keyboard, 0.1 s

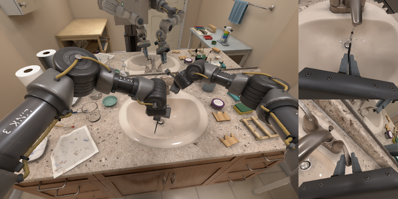R 156 511 642, -4 73 68, 47 -58 66, 17. L 54 540 440, 12 84 53, 97 0 -23, 5. Base. Head -5 44. Camera 1462, 0 70 71, 100 0 0

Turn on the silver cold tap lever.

R> a1 x17 L> d1 s1 x5
